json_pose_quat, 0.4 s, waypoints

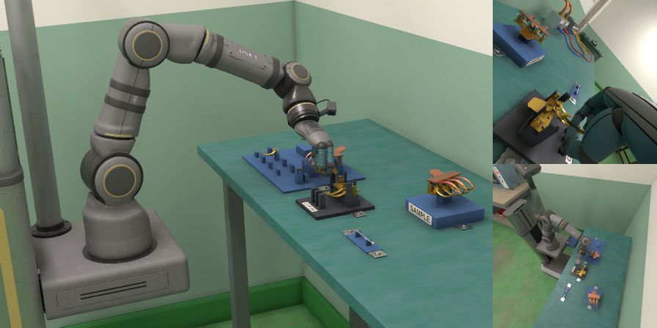R 445 -154 854, 0 -21 -98, -7 -98 21, 0, tips 15 31 90, 16 46 92, 5 37 58. Base. Camera -163 -1524 1399, 30 90 -32, 94 -33 -5
{"arm": {"position": [0.445, -0.154, 0.854], "rotation": [0.103, 0.994, -0.036, 0.002], "gripper": 0.000, "thumb": [0.015, 0.031, 0.090], "index": [0.016, 0.046, 0.092], "middle": [0.005, 0.037, 0.058]}, "base": [0.000, 0.000, 0.000]}

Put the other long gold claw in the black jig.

{"arm": {"position": [0.445, -0.167, 0.832], "rotation": [0.102, 0.994, -0.032, 0.006], "thumb": [0.015, 0.034, 0.089], "index": [0.016, 0.044, 0.091]}}
